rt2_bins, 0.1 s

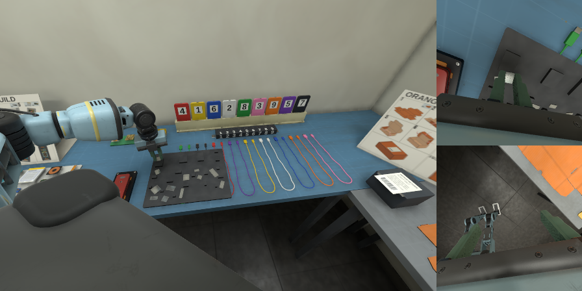R 335 -384 1141, 0 0 -100, 0 -100 0, 110. L 438 492 878, 0 0 -100, 73 -68 0, 16. Base. Head 29 43. Camera 153 40 1381, 64 35 -68, 48 -88 0

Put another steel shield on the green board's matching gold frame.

0 128 128 128 128 128 128 0 115 141 129 129 128 143 228 128 128 128 128 128
